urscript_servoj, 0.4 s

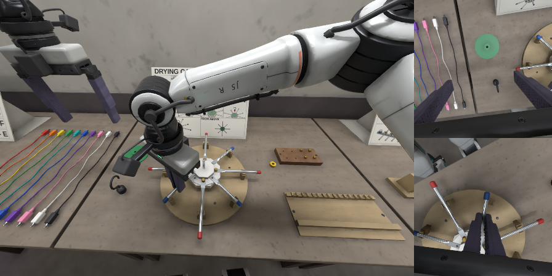R joints 112 3 -103 99 -69 75 132, 351 58 862, 0 0 -100, 65 76 0, 7. L joints 123 45 -104 83 -69 102 -150, 492 289 1008, 0 0 -100, -11 -99 0, 128. Torso joints 251. Base. Camera 153 -6 1225, 73 -6 -68, -8 -100 0
servoj([1.9581, 0.0446, -1.7953, 1.7313, -1.2119, 1.3172, 2.3074]) # right
rq_move(240) # right
servoj([2.1396, 0.7929, -1.8183, 1.4432, -1.1995, 1.7867, -2.6139]) # left
rq_move(0) # left
set_torso([0.251])
set_base([0.000, 0.000, 0.0000])

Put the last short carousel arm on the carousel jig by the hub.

servoj([1.9459, 0.0179, -1.8356, 1.6988, -1.2152, 1.2837, 2.4769]) # right
rq_move(254) # right
set_base([0.000, 0.000, 0.0001])
